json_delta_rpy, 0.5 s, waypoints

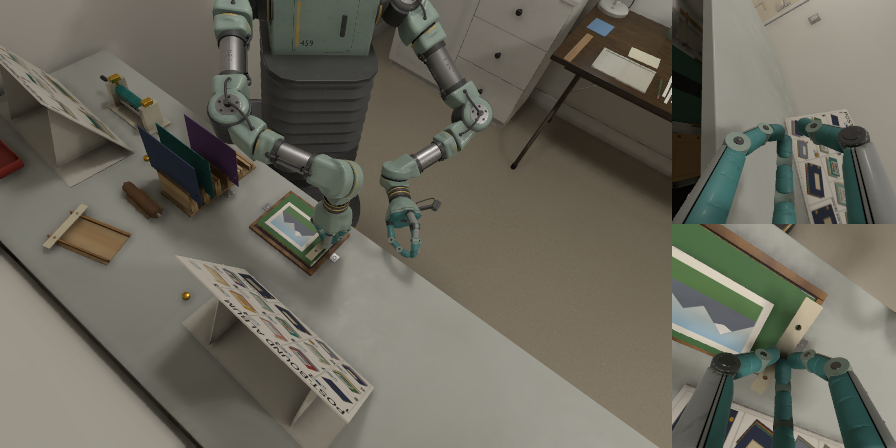R 585 -33 66, 0 0 -100, 75 67 0, 4, tips 0 -14 145, 6 10 144, -5 1 141. L 648 166 80, 100 -6 -7, 8 11 99, 11, tips 0 24 146, 7 -4 146, -7 -3 146. Base. Camera 1130 -216 968, -54 19 -82, 16 98 12

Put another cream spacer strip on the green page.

{"right": {"position": {"x": -2.3, "y": 0.3, "z": -10.7}, "grip": 0.00, "thumb": {"thumb_x": 0.0, "thumb_y": 8.4, "thumb_z": -3.9}, "index": {"index_x": -5.4, "index_y": -9.9, "index_z": -5.1}, "middle": {"middle_x": 2.5, "middle_y": 0.2, "middle_z": -1.8}}, "left": {"position": {"x": 0.0, "y": -0.4, "z": 0.0}, "rotation": {"roll": -0.1, "pitch": 0.5, "yaw": -0.3}, "grip": 0.06, "thumb": {"thumb_x": 0.0, "thumb_y": 0.4, "thumb_z": -0.4}, "index": {"index_x": -1.6, "index_y": 0.2, "index_z": -0.8}, "middle": {"middle_x": 1.3, "middle_y": 0.1, "middle_z": -0.3}}, "base": {"forward": -0.5, "left": 0.5, "turn_left": 0.0}}
